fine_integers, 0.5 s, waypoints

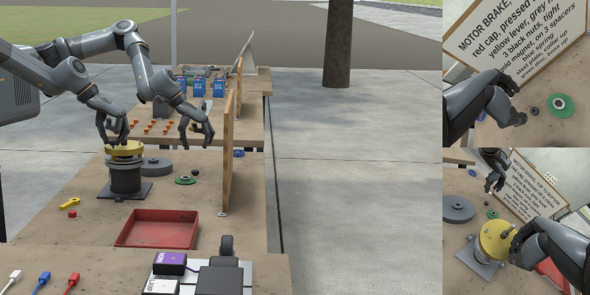R 546 -43 173, 0 1 -100, 88 47 1, 16, tips 17 28 123, 25 62 124, 6 61 124, -14 43 56. L 664 239 110, 0 0 -100, -95 -30 0, 48, tips 17 -15 123, 27 -79 124, 6 -79 124, -13 -40 67. Base. Camera 1489 -1343 591, -40 87 -27, 91 42 1
54607,-4279,17270,-16118,-26951,-111,1619,1675,2841,12318,2482,6152,12447,560,6069,12432,-1355,4271,5616,66396,23933,10951,-25339,18537,16,4842,1651,-1451,12321,2652,-7945,12437,560,-7941,12426,-1311,-4026,6675,0,0,0

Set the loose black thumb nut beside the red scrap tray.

55973,-4554,21576,-16180,-26922,-137,141,1776,4144,11919,2382,5304,12248,560,5282,12078,-1341,4245,5647,66382,23929,10956,-25337,18536,17,4863,1659,-1425,12321,2687,-7961,12440,560,-7948,12422,-1323,-4051,6598,14,0,1
